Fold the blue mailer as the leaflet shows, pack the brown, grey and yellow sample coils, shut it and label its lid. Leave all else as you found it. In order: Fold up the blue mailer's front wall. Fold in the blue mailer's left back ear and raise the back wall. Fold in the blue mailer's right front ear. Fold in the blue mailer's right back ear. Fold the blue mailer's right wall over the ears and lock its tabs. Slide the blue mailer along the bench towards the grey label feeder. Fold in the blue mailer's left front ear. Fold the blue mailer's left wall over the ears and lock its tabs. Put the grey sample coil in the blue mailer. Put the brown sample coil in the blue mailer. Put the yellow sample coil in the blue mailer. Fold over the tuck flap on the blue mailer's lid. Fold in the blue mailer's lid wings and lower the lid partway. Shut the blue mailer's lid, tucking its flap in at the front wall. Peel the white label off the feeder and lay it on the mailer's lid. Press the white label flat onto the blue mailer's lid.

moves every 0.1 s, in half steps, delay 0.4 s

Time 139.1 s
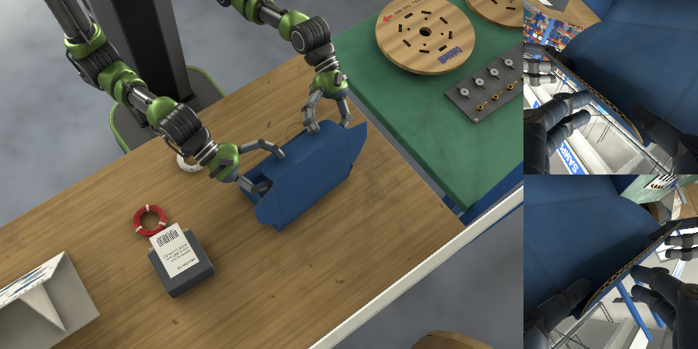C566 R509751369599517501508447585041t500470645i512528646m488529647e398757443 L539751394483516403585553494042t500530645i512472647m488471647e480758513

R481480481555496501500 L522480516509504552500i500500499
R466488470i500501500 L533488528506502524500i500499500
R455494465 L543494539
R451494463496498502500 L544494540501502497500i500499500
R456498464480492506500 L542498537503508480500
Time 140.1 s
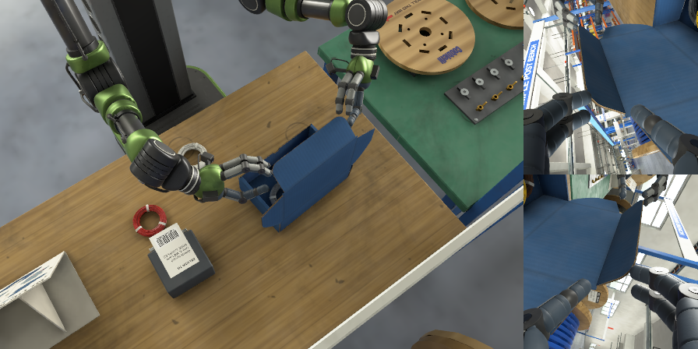C566 R500744358598515516507409542041t500470645i512528646m488529647e403749425 L552744402468515406542591500042t500530645i512471646m488471647e499752504

R478502471452472525500 L532502517516528449500
R486504473453470527500 L528504510519532450500
R497506477453466527500 L522506500519534450500
R509510482454462529500 L516508487521538450500
R519512485455460530500 L510512477521538450500
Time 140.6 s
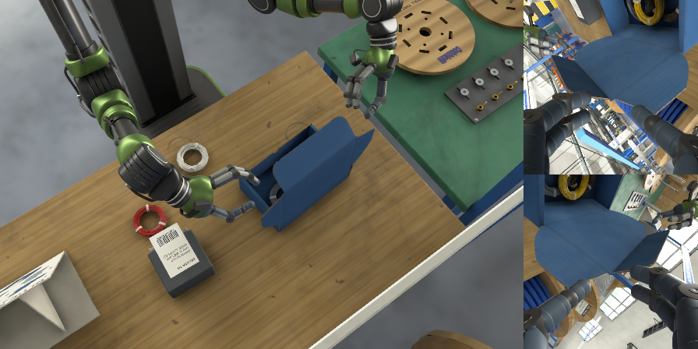C566 R493745351589539525509434574041t500470645i512528646m488529647e405746418 L560745407462539416575566497042t500530645i512471646m488471647e505748501

R527514488457464529500 L509512470521536453500
R520508492470476520500 L504510478515526468500
R510504497
hold
hold
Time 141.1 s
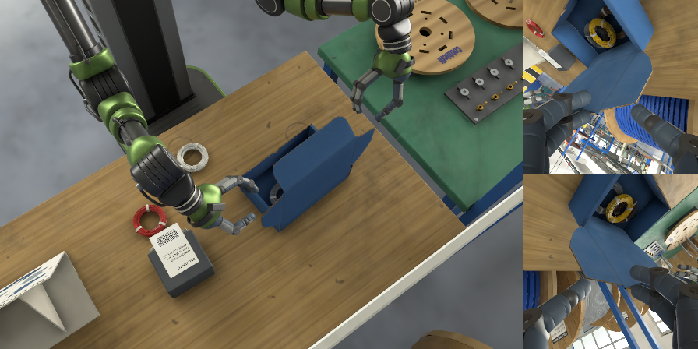C566 R495748346571565529497462592041t500470645i512528646m488529647e410741413 L564748405460564435591538482042t500530645i512471646m488471647e510744495

hold
hold
hold
hold
L499500503
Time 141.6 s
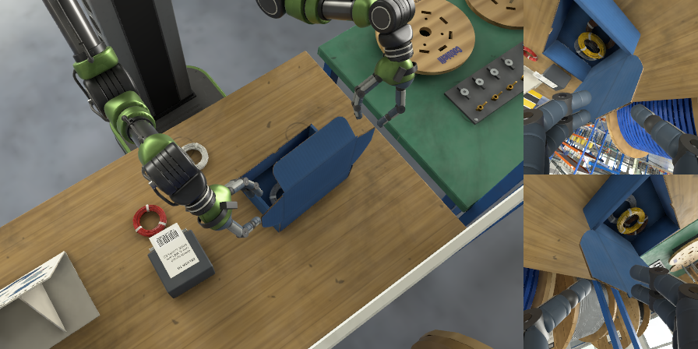C566 R497749345564572528492470595041t500470645i512528646m488529647e414738412 L564749403462571441592530476042t500530645i512471646m488471647e511742491

hold
hold
L498498501
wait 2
R516506496495500494500t500505500i500496500m500495500 L506506486495500494500t500495500i500505500m500506500
R532518492488500490500 L507518471490500489500
R544538506i500496500m500495500 L491538462491500491500m500506500
R544550524496502497500t500505500i500496500m500495500 L472550460495498498500t500495500i500505500m500506500
R535544529508510503500i500496500m500495500 L465544468502490508500i500505500m500506500
R521528523518520504500t500504500i500496500m500495500 L473528483508480516500t500496500m500506500
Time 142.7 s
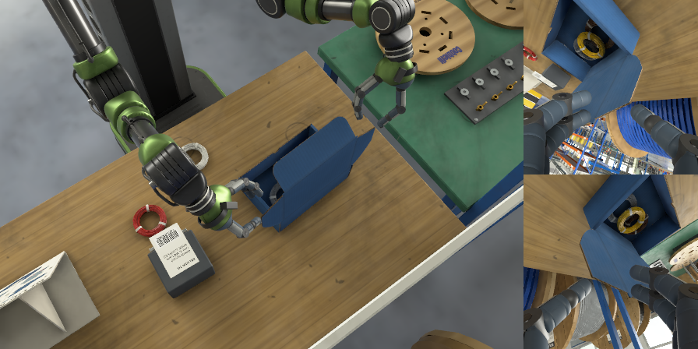C566 R499750345565571526491472596037t500473645i512527646m488527647e414739413 L565750401463571440593528476037t500528645i512473646m488474647e510742491

R507510517530534505500t500504500i500496500m500495500 L480510497512466527500t500496500i500505500m500506500
R495500516537546506500t500504500i500496500m500495500 L483500507512454536500t500496500i500504500m500506499
R489496517538550503500t500499500i500496500m500495500 L483494511508450537500t500501500i500505500m500501499
R487496523535550498500t500499500i500496501m500499500 L481496515502450535500i500505500
R487496527531546490500i500496500m500500499 L475496517496454531500i500505500m500501499
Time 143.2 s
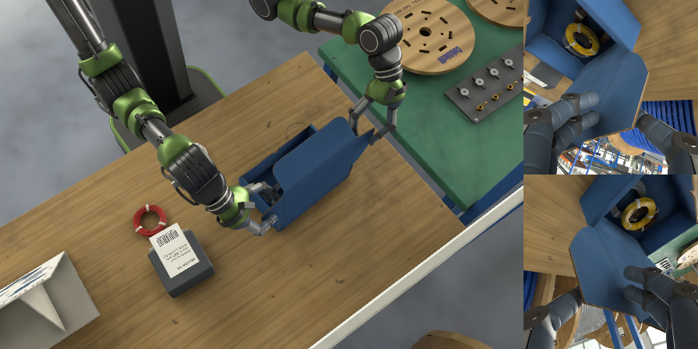C566 R507759349568570524499468595024t500479645i512521646m488519647e417740416 L561759394465570437593532483023t500521645i512480646m488483647e506743490

R489496531527544486500i500495500 L473496517493456529500i500505500m500501500
R493498531520542487500i500495500 L470498511492458523500t500499500i500505500
R500498530513538491500i500495500 L471498504492462515500t500499500i500505500
R506500529508536494500t500502499i500495500 L470500500496464509500i500505500
R510500528503532496500i500495500 L470500495497468504500i500505500
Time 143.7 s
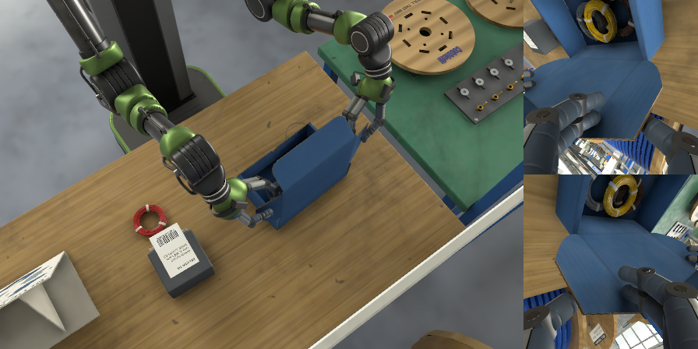C566 R505758352575564517529446579023t500477646i512516647m488519647e415742419 L558759396471564428583554515022t500524646i512486646m488482647e503746492

R515502528491528505500t500502499i500495500 L469502492503472489500t500494498i500502499m500504499
R517504527478522514500i500499500 L469504489510478477500t500486496i500506497m500509497
R516504526473516517500t500509498i500496498m500496499 L471502488512484471500t500479492i500510494m500514494
R514504522474510516500t500517494i500491495m500490497 L476502488510490472500t500479492i500510494m500512495
R514502518480506513500t500522492i500488493m500487495 L481498490508494477500i500508496m500509496
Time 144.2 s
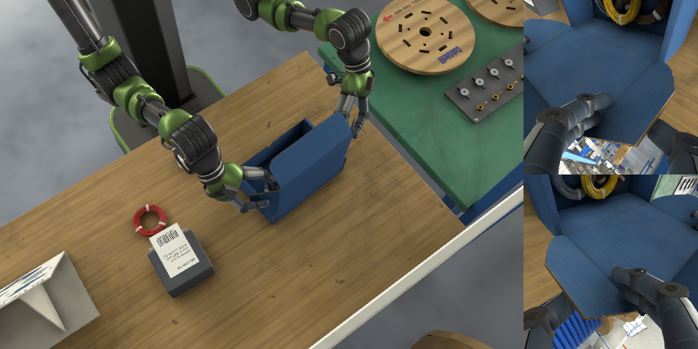C566 R505758357582558498546437562021t500475646i512509647m488517646e412748428 L552758398488557419569564535021t500526646i512493647m488483647e495751496

R512500514485504510500i500491495m500490496 L484500490509496482500t500488496m500507498
R510498511490502507500t500514495i500494498m500493498 L487498493505498488500i500508497m500504499
R506498508495500503500i500493498 Lt500488496i500509496
Ri500492497m500498500
Rt500513495i500490495m500498499 Li500509495
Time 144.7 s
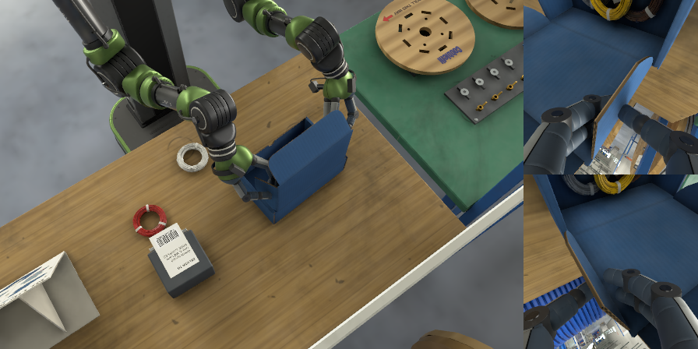C566 R507760361573564476561455565002t500484642i512499642m488507643e415750435 L548760396511564424574546550001t500516642i512500643m488495642e487753496

R498498501500500500500t500514495 L498498501500500500500
Lm500502500
Lt500487495i500511494m500503499
Ri500490495m500496499
Lm500504498
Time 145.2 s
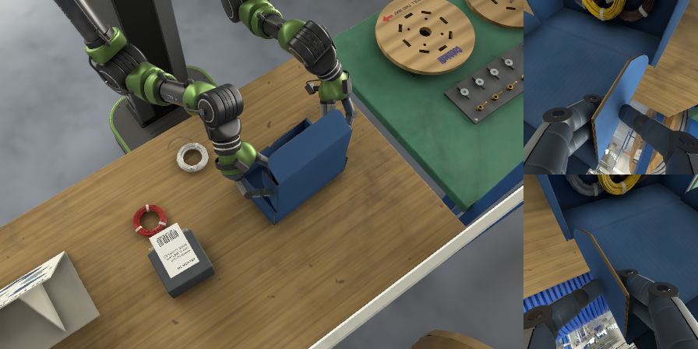C566 R508760362571565473563458565000t500484643i512499643m488504642e415750436 L547760396515565425575542552000t500516643i512500643m488497643e487753496

hold
R505494506499496498500 L490496494499504498500
R508494507499494498500 L488494490499506498500
R508494507 L488494490i500511494
Rm500497499 Lm500503499
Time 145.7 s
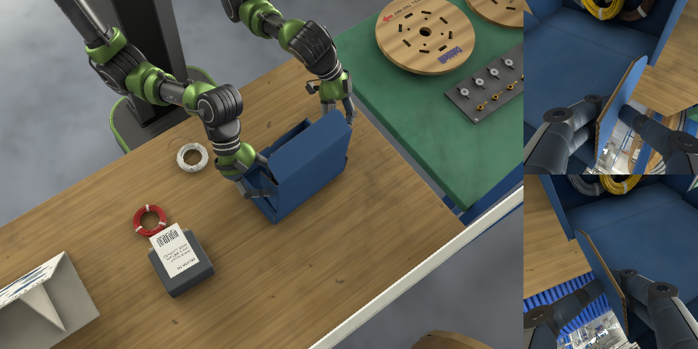C566 R507760362571565473564458565000t500485643i512499643m488505643e415750436 L548760396515565426574542552000t500516643i512501643m488496643e487753496

Ri500489494m500498499 Lt500486495
Li500512493m500501500
hold
R504496507499498498500 L491498496497504499500
R498500513492498493500 L487502505490504494500
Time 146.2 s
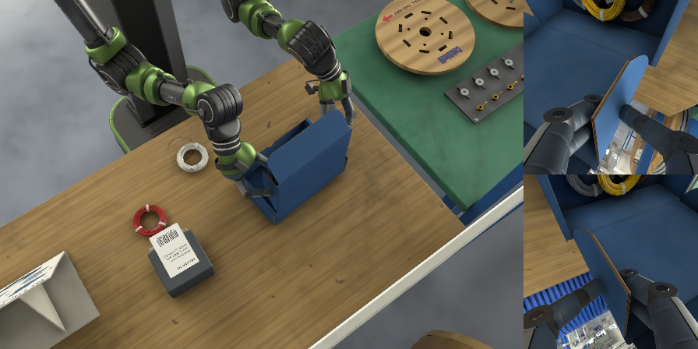C566 R508760362571565473563458566000t500485643i512500644m488504643e415750436 L547759395515565426575542551000t500516643i512501644m488497643e486753496

R489504522483496484500i500488493 L479506516482502487500i500513492
R478510532474496475500 L472512528473502478500
R470516538466498470500 L467516536467502472500
R468522542463498468500 L465524541463504468500
R468528542459498465500 L467528540459502465500t500487496m500502499
R469534539457498466500 L466534538456502464500m500503499
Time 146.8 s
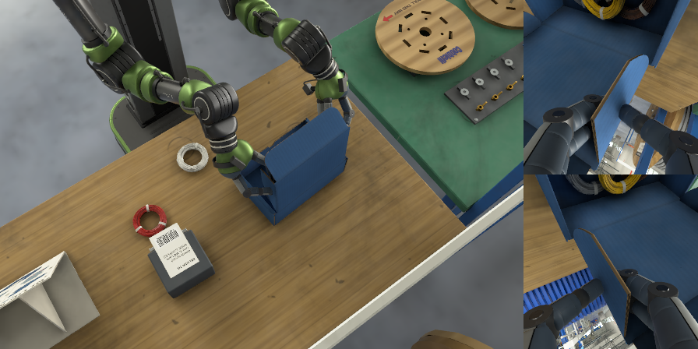C566 R506760363575559470560459568000t500485643i512499644m488504643e412752439 L546760397518559421577541549000t500516643i512501644m488497643e484755500

R470536538456498464500 L466538534456502464500
R474540536459498465500t500513495m500496498 L468540530459502465500m500504498
R477542534462496466500m500495498 L471542527463504468500
R482540530465496471500 L473542521466504470500
R487538527469496476500 L475538517471504475500t500486495i500513493m500506497
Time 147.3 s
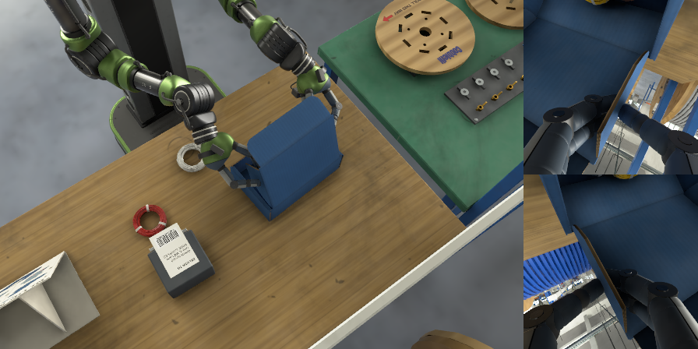C566 R498766372586524455551468580000t500485643i512498643m488505643e387760457 L539766407530524408587532537000t500515644i512502643m488495644e468761528

R492530520477498483500 L479530511476504481500
R497522515485496488500 L483520507484504486500
L489510501
R502504508496498497500 L493504499
hold
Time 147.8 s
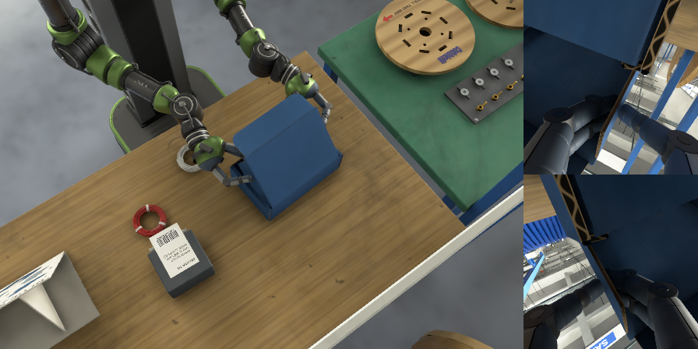C566 R494774377588493453545479587000t500485643i512498643m488505643e379761462 L535774412532493405593521530000t500516644i512502643m488496644e464760536

hold
hold
Lt500490497i500510495m500503499
Lt500497499i500503499m500501500
L495500498t500501500i500499500m500499500
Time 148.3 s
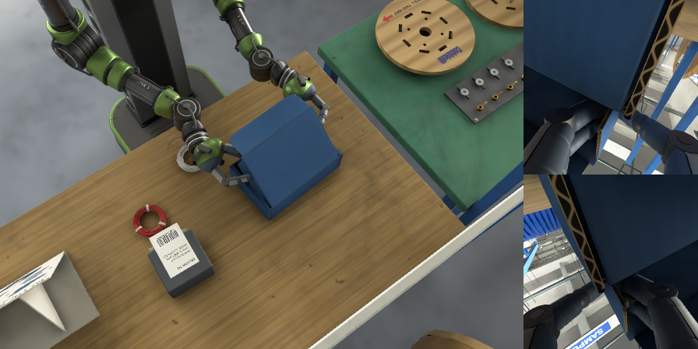C566 R493775378588489454544481588000t500485643i512499643m488505643e379761462 L534775412531489406594519528000t500516644i512502643m488496644e464760536

Lt500502500i500498500m500498500
Lt500502500i500496500m500496500
Lt500503499i500494500m500494500
R504502503 Lt500514500i500477502m500482501
Lt500525500i500471503m500474502
L499500498t500534499i500467503m500469502
Lt500528500i500466501m500469501
Lt500518500i500472500m500474500
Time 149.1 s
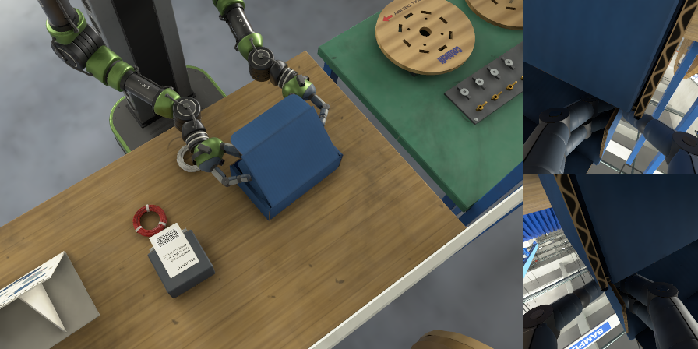C566 R493775378588489454544481588000t500485643i512499643m488505643e379761462 L533775412530489405594519528017t500524644i512493644m488488644e464760537

Ri500488493m500494497 Lt500506501
Lt500499501
Lm500497500
Lt500497500i500498500
L499498503
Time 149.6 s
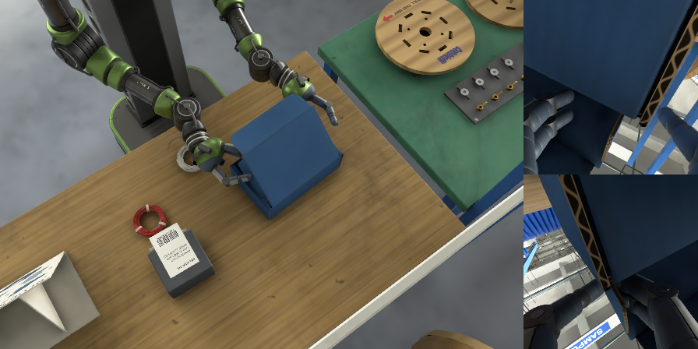C566 R493775378588489454543481588000t500485643i512499643m488505643e379761462 L533775412530489405594519528093t500560645i512450647m488449647e464760536

L495500507t500499500
L485500519
L476500531
L469500539
L465502541
L464502544
L471498544503496501500
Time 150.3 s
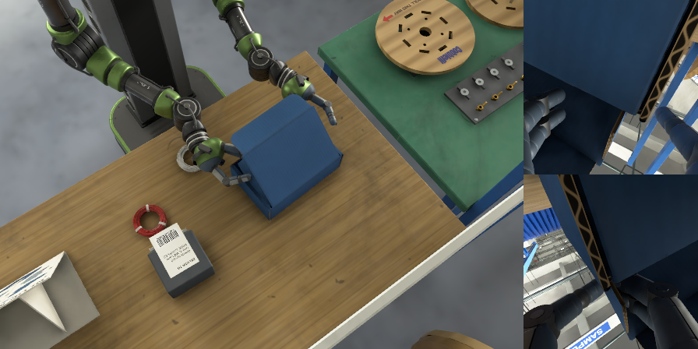C566 R493775378588489454543481588000t500485643i512499643m488505643e379761462 L533775413530489405594519528096t500557646i512444647m488444647e463760538

L495494543513486507500
L522488542524476512500
L538486543537472519500
L542486541542472523500
L543486534543478530500
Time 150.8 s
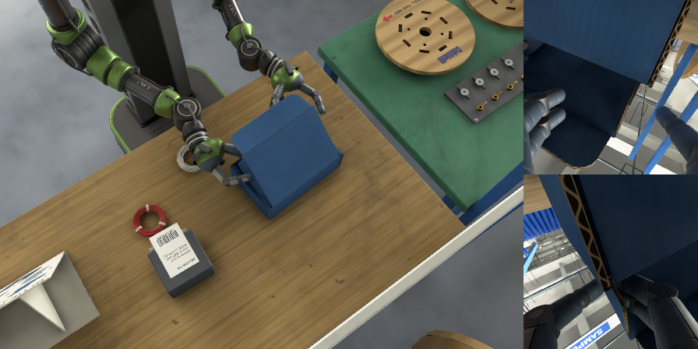C566 R493775378588489454543481588000t500485643i512499643m488505643e379761462 L525775423532491406594519530096t500557646i512444647m488444647e459758549

L543488527544482533500
L545486513545488538500
L546486498543494543500
L547486482540500547500
L549484469537506548500
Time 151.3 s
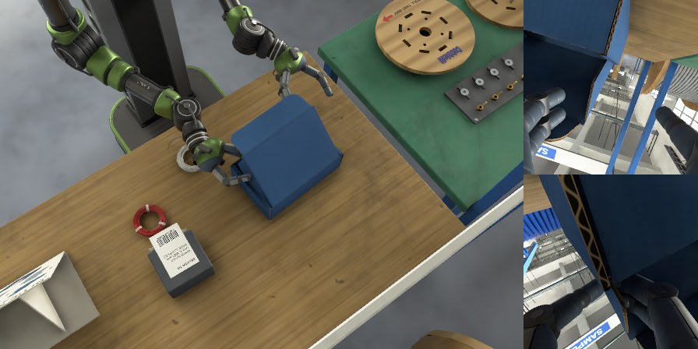C566 R494775378588489454543481588000t500485643i512499643m488505643e379761462 L535773432549523416582522553096t500557646i512444647m488444647e459758548

L550484462533512550500
Rt500512496m500493496 L551484460529518550500
L549486461522524551500
L547488460516530552500
L541492458508536550500
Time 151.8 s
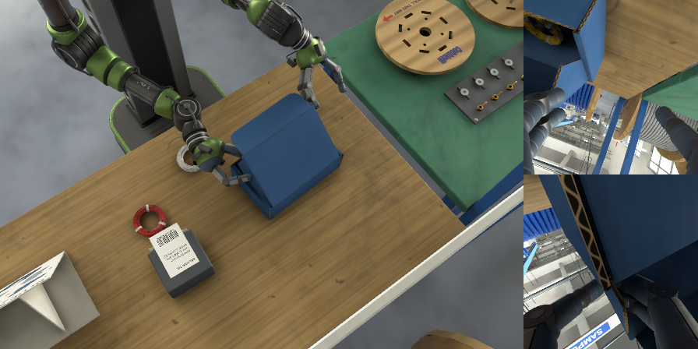C566 R494775378588489454543481588000t500485643i512499643m488505643e379761462 L544772431538559429572529563096t500557646i512444647m488444647e467761529

L533498456501544549500
L521506450493552547500
L512512446486556541500
L502516444477562537500
L497520443469564532500
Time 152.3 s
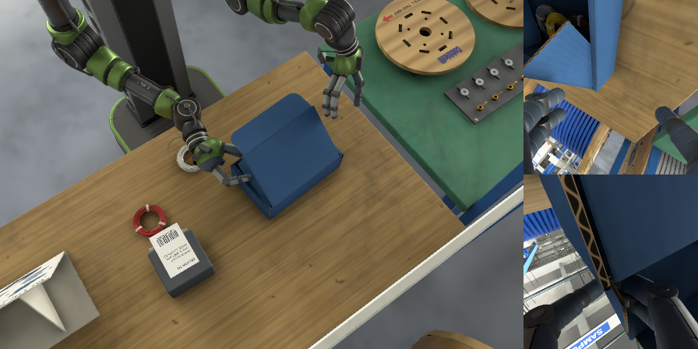C566 R494775378588489454543481588000t500485643i512499643m488505643e379761462 L554770421496578437569548554096t500557646i512444647m488444647e491754504

L495522444465564528500
L492522446462560522500
L478522449471542513500
L459522452
L443524451
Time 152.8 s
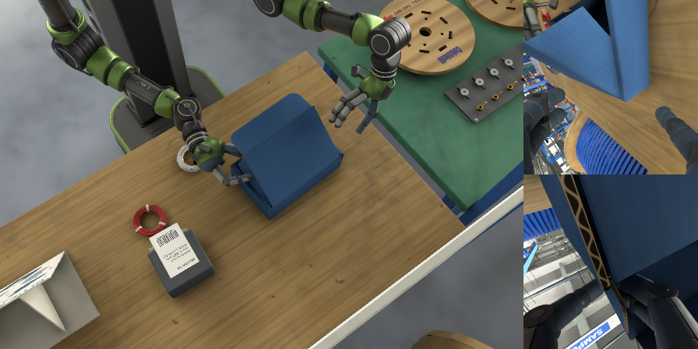C566 R494775378588489454543481588000t500485643i512499643m488505643e379761462 L556772409444561443565574515096t500557646i512444647m488444647e511742492

L436522452
L444522457
L450520465
L463518481498500501500
L476516497
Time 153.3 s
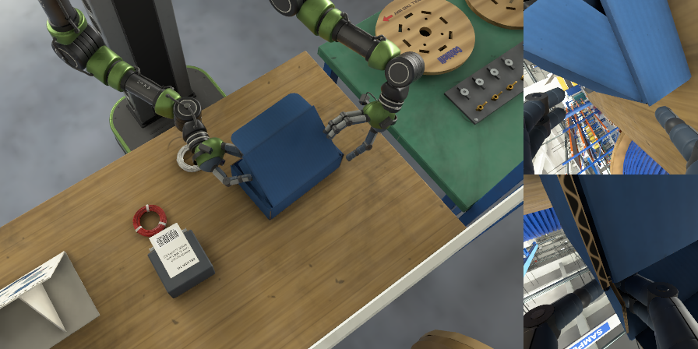C566 R494775378588489454543481588000t500485643i512499643m488505643e379761462 L550777397423544453557580482096t500557646i512444647m488444647e518733484

L488512507
hold
L497502504
hold
hold
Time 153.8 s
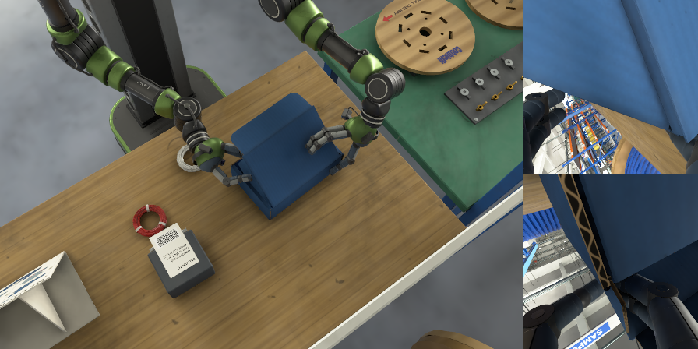C566 R494775378588489454543481588000t500485643i512499643m488505643e379761462 L540782390423544453557580482096t500557646i512444647m488444647e513735482

Rt500507498i500492496m500496498 Li500502500
Rt500501500i500499500m500499500
R499500503t500499500i500501500m500501500
Rt500498500i500502500m500502500
Rt500497500i500502500m500503500 Li500503500
Rt500498500m500502500
Ri500501500 Li500503501
hold
Li500504501
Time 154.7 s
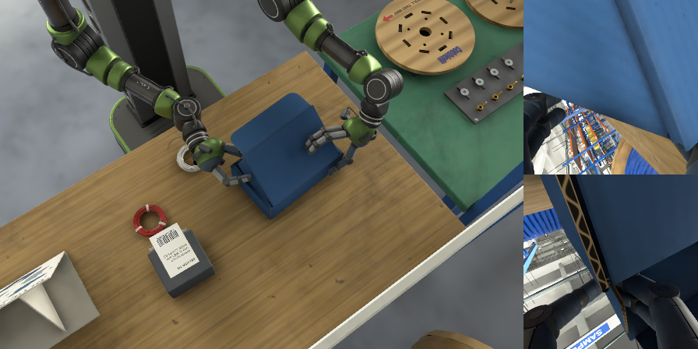C566 R494775378588489454543481588004t500483644i512501644m488507643e379761462 L539782391423543453556581482096t500557646i512443646m488444647e512735482

R496498502
R492498506501498502500
R482498518504498507500
R471498531506498511500
R465498541507498512500 Li500505501
R463498542505498509500i500506500m500503500
R463500542504498507500t500501501i500513502m500505502
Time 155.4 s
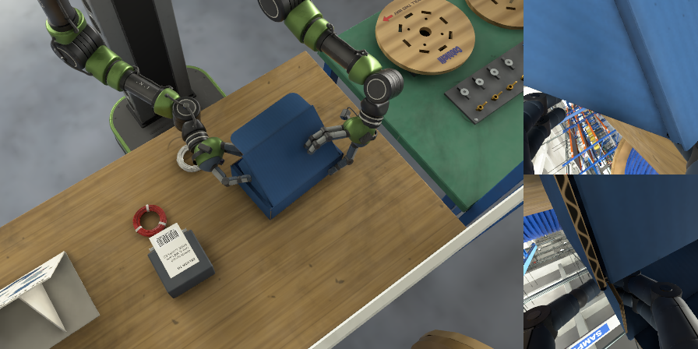C566 R493775379589490455543481588007t500482644i512502644m488509644e378761463 L539782391423543453556581482096t500557646i512443646m488444647e512735482

R463494546507502496500
R463480558524514476500
R467464567539524459500m500502500
R478456570554528452500i500502500m500502500
R497454567559524453500i500502500m500503501 Li500505500
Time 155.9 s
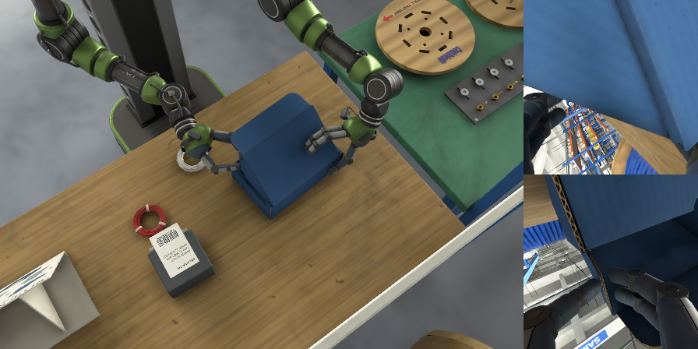C566 R485775389590499455543480588013t500482645i512512645m488513645e367759469 L539782391423543453556581482096t500557646i512443647m488444647e512735482

R525456564564520459500
R547456559568516466500
R562456558572514474500 Li500505501
R568456557574514482500i500501501
R568454557573516489500t500499501
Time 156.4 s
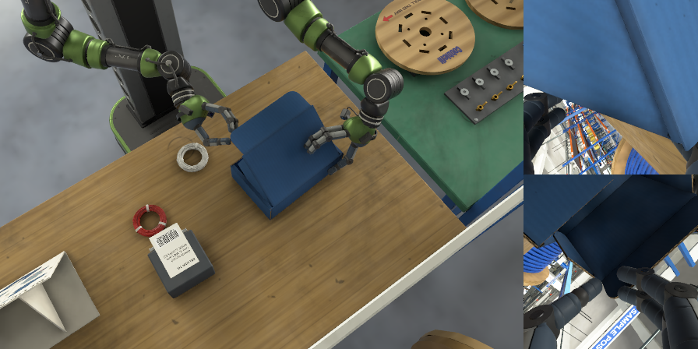C566 R481766403578492437544435562016t500482645i512516646m488516646e361759466 L539782391423543453556581482096t500557646i512444646m488444647e512735482

R569456554571516494500
R571460549572514499500 Li500506501
R572470534570512504500
R576488512567508508500
R567502494557504509500
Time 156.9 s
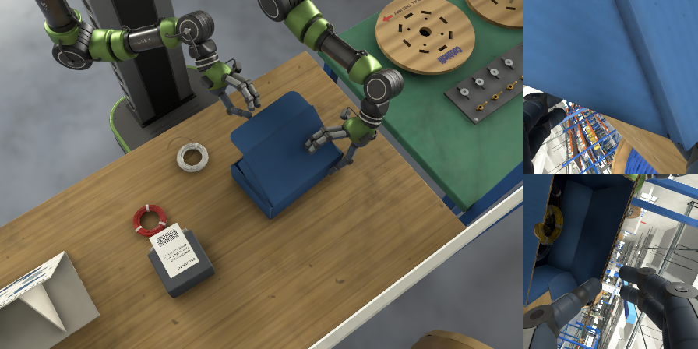C566 R494758414570516430537408516018t500482645i512517647m488516646e378761462 L539782391423543453556581482096t500557646i512444647m488444647e512735482

R540506490535502506500
hold
R500500500
hold
Li500506500
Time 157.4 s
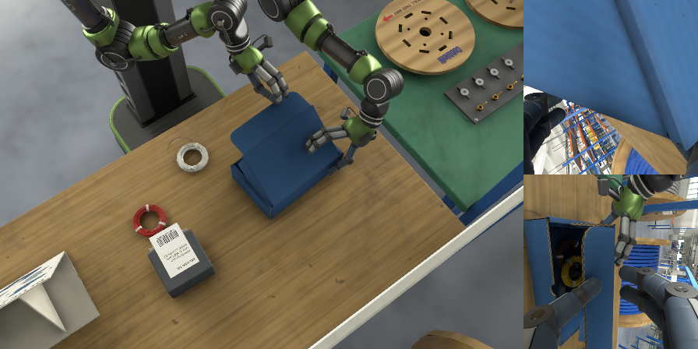C566 R511755419563552442540414467018t500481646i512517647m488516646e408756458 L540782391423543453556581482096t500557646i512444647m488444647e512735482

hold
hold
R496498500
R496498500
Li500505501
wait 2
R500518500504500503500t500506500i500494500m500496501 L499500503
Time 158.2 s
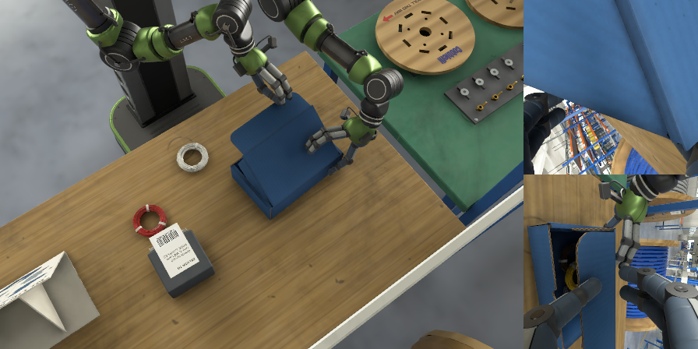C566 R512756419563554444541416464018t500482646i512517647m488516646e411755457 L539782391423543453556581482096t500557646i512445646m488444647e512735482

R502536499505498504500
R501548497502498499500m500495500 L501500502
R503552496495498494500t500505498i500495498m500495498 Li500504501
R508556489490500489500t500501500i500499500m500498500 Li500504500
R514560484489500488500t500498501 L496500502499500498500
R515550481489500488500 L496500502498500496500
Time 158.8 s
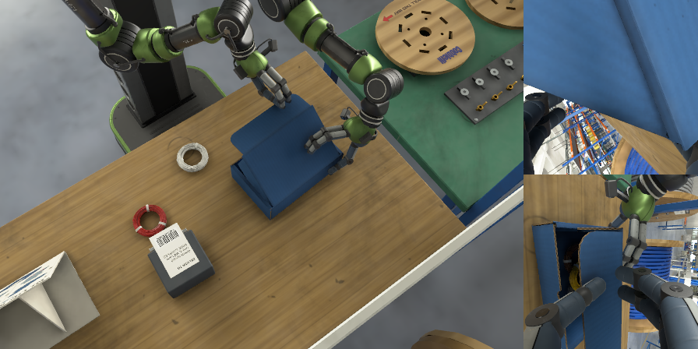C566 R512760419562556445542417463009t500487646i512513647m488514647e411755456 L540782391423543453556581482096t500557646i512445647m488444647e512735482

R512540485489500488500t500495502 L496502502495502496500i500501500
R508534489492500489500t500498501 L495504503494504497500i500497500
R504532495493500490500m500503501 L493506504494504497500i500496500
R499530498494498492500t500501500m500504502 L490508503491504496500
R498526501495498494500m500505502 L490510503491506496500t500498500
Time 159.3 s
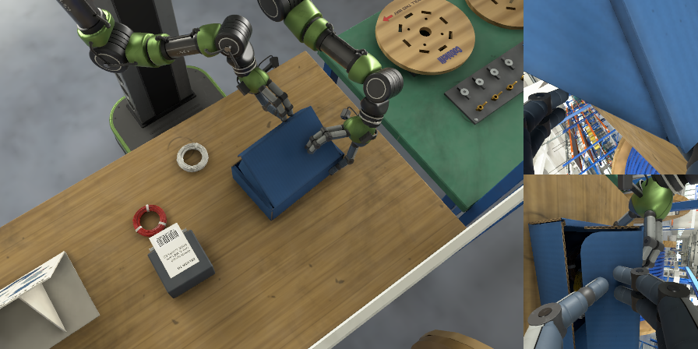C566 R515772415567546441535411470005t500488646i512511647m488509646e403757458 L540783391424544453558579481095t500558645i512448647m488444647e512736483

R495524503497500495500 L490510503491506496500
R494520505497500495500m500505503 L490510503493506495500
R492516506m500505503 L488512504491506496500
R490512507m500506503 L488514504490506494500
R492508506 L489516506490506494500
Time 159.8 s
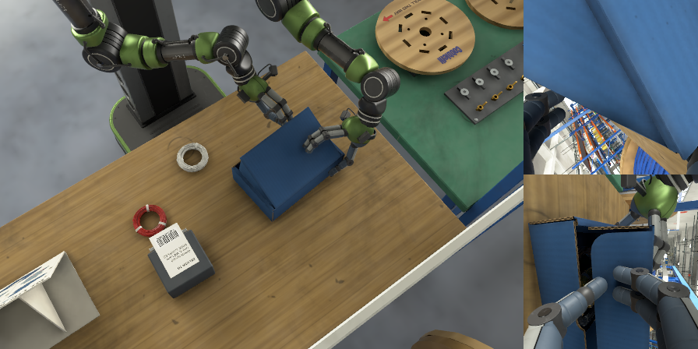C566 R515778415569539439530408475005t500488646i512511647m488509645e399759459 L539784392424544452560576474097t500558645i512444647m488444647e511738484

R492506506 L489516506492506493500
Rm500508503
Rm500509503 L491508505496502497500i500502500
R500496500
R500496500m500509503 Li500503501
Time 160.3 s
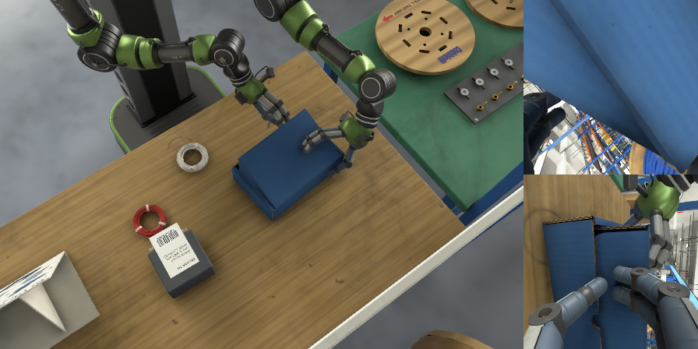C566 R513782417570537439528407475005t500488646i512511647m488508646e395759460 L538787392424544453562571466096t500557645i512443646m488444647e510739486

Li500503501
Rm500509503
R498494501m500509503 L494504501499500498500
R496492505 L494504497500498500500t500499501i500504501
R491490509m500509503 L494508497499500498500
R485488515m500507502 L493512499495502496500
R476482524m500501500 L491514500i500505501
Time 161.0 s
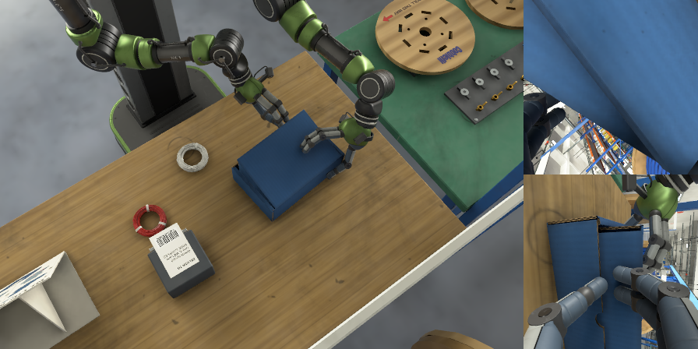C566 R513782418570537439528407475006t500488646i512511647m488510646e394759460 L538787392424543452562570465096t500557645i512443646m488444647e509739486

R471474531m500495498 L491512500495502496500i500506501
R468466535m500493498 L491512500495502496500
R471464531 L493516499495502496500t500500499i500507501
R479474520m500497499 L493520499495502496500
L494520501
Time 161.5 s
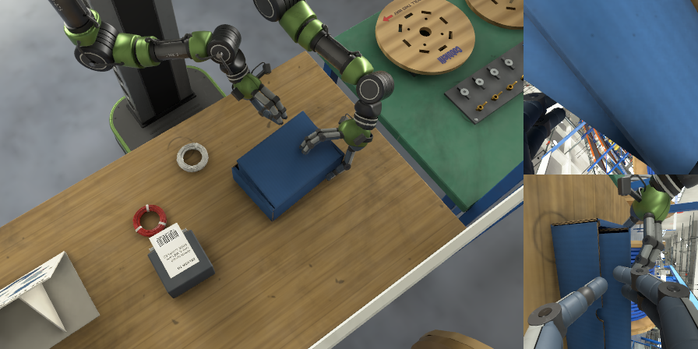C566 R511781420570537439528407476010t500488646i512511647m488518649e392760461 L538789392424543452562569464096t500556646i512442646m488444647e509739486

R496496502 L496518500t500501500
L496514500i500507501
L496510500i500507502
L494506501
L494498501i500508502
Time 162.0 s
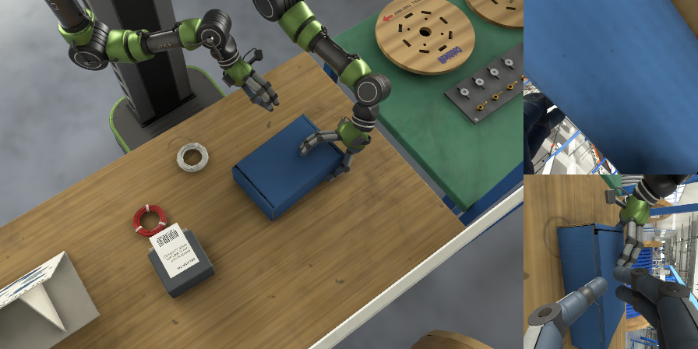C566 R505775426570537439528407475006t500488646i512511647m488512647e388760462 L537792392424543452563567460096t500557645i512443646m488444647e509739486

L495488498i500509501
L496476497499500498500
L497468495496500497500
L498472496i500501500
Li500496499
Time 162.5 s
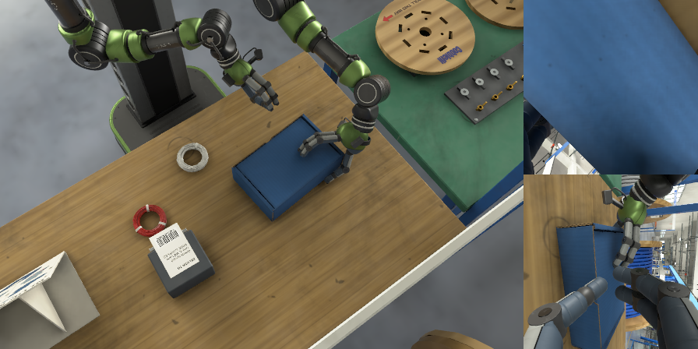C566 R505775426570537439528407476006t500488646i512511647m488511647e388760461 L537793392424544452563567460096t500556646i512443647m488444647e509739486

L498494501499500498500i500494499
hold
hold
R457494475500504500500t500497500i500503500m500503500 L501488497t500496500i500505500m500504500
R418490451501508502500t500488500i500512500m500511500 L503472494t500495500m500505500
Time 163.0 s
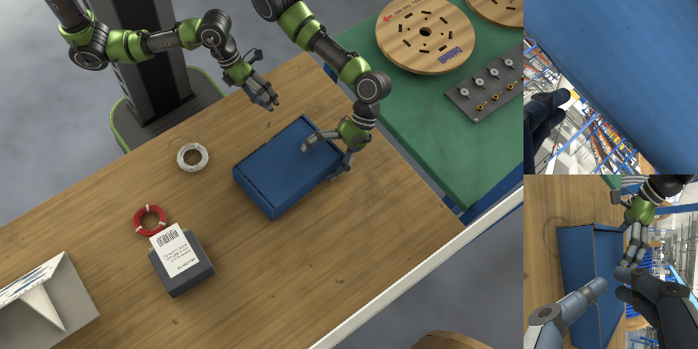C566 R505774426570537439528407476006t500488646i512511647m488511647e388760461 L537788391424544452564565459094t500557645i512449647m488444647e508740486

R389490432503512501500t500480500i500520500m500519500 L510450493t500495500i500505500m500505500
R384488430503514501500t500481500i500519500m500519500 L509436495502500499500t500495500i500505500m500505500
R383488428501514502500 L503428505520494494500t500495500i500505500m500505500
R386488429501514502500 L495430516538488487500t500495500i500505500m500505500
R386490429501514502500 L487430523549476481500t500495500i500505500m500505500
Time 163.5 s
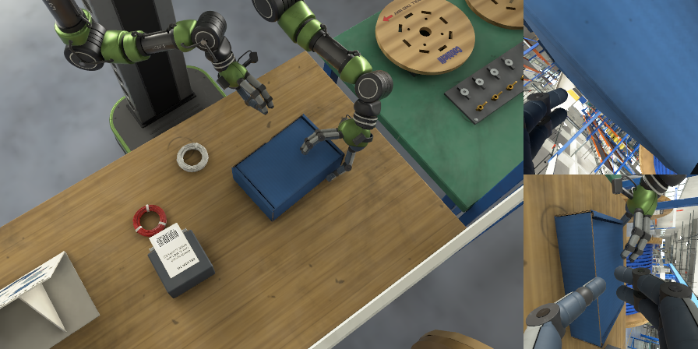C566 R499774422568538438528407475013t500484646i512514647m488515647e383760462 L538786390424544452564565459090t500555645i512448646m488447647e509740486

R387488431501514502500 L484432526551468478500t500495500i500505500m500505500
R387488431501514502500 L482438530548460475500t500495500i500505500m500505500
R387488431501514502500 L480446531543454471500t500495500i500505500m500505500
R386488429501514502500 L479462534535446468500t500495500i500505500m500505500
R386488429501514502500 L477478534530442466500t500495500i500505500m500505500
